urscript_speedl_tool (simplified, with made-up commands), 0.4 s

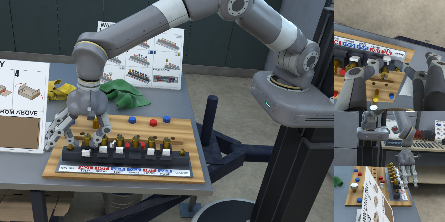R -186 587 806, -7 100 -5, -96 -9 -25, 27, tips 0 -26 176, 30 102 173, 0 24 178, -30 101 173. Camera 707, 5 49 87, 99 -10 0

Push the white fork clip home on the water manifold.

speedl(in_tool([0.046, 0.061, 0.066, 0.06, -0.07, -0.10]), a=5)
rq_move(206)
set_thumb([0.000, -0.002, 0.000])
set_index([0.000, 0.031, -0.023])
set_middle([0.000, 0.003, 0.000])
set_ring([0.000, 0.031, -0.022])
